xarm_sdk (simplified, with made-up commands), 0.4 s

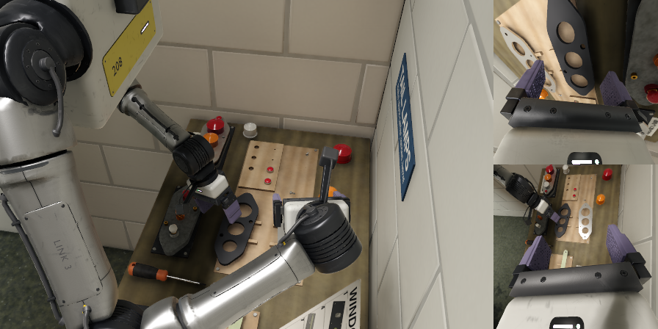R 407 -102 379, -21 80 -56, 97 25 -1, 94. L 189 94 88, 34 -10 -94, -82 45 -35, 94. Camera 423 -656 1010, -15 70 -70, 98 20 -1
right.set_servo_cartesian([407.0, -101.8, 378.5, -179.1, -56.2, 103.7])
right.set_gripper_position(850)
left.set_servo_cartesian([188.9, 94.0, 88.1, -159.7, 3.9, -117.5])
left.set_gripper_position(848)

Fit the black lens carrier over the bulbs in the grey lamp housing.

right.set_servo_cartesian([407.2, -101.8, 378.3, -179.1, -56.2, 103.7])
left.set_servo_cartesian([208.2, 91.5, 86.9, -170.3, -0.8, -104.7])
